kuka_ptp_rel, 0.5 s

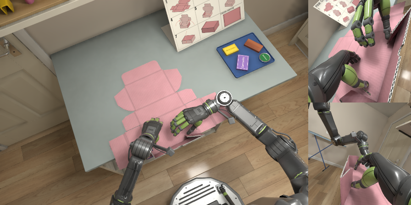R joints 29 22 -28 82 109 -75 -64, 427 -18 911, -22 68 -70, 12 73 67, 71, tips 15 6 126, 21 91 126, 4 94 125, -12 93 122, -27 93 108. L joints 33 29 -42 108 39 -74 9, 477 85 867, 2 0 -100, -78 63 -1, 77, tips 15 -1 124, 21 -93 125, 4 -92 125, -12 -93 122, -28 -95 107. Torso joints 439. Base. Camera 215 115 1867, 38 -8 -92, -40 -91 -9

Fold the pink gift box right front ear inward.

R: PTP_REL {A1 -3.49, A2 2.10, A3 5.84, A4 3.50, A5 0.68, A6 4.86, A7 -3.04}
R: GRIP(90.2)
R: SET_thumb({thumb_x -0.7, thumb_y -17.0, thumb_z -0.8})
R: SET_index({index_x -0.1, index_y 11.2, index_z -1.2})
R: SET_middle({middle_x -0.2, middle_y 7.4, middle_z -0.3})
R: SET_ring({ring_x 0.0, ring_y 9.3, ring_z 0.0})
R: SET_little({little_x -1.1, little_y 7.3, little_z -3.5})
L: GRIP(77.6)
L: SET_middle({middle_x -1.0, middle_y -1.2, middle_z -0.9})
